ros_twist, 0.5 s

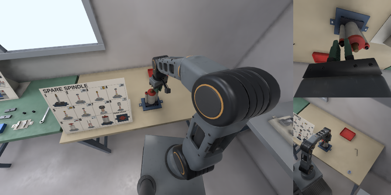R 426 141 158, 0 0 -100, -62 79 0, 15. Base. Head 5 54. Camera 13 173 633, 58 5 -81, 9 -100 0

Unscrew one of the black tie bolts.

twist: {linear: {x: 0.001, y: 0.000, z: -0.001}, angular: {x: 0.00, y: 0.00, z: -2.10}}
gripper: {position: 0.015}
cmd_vel: {linear: {x: 0.000, y: 0.000}, angular: {z: 0.000}}
head: {pan: 0.00, tilt: 0.00}
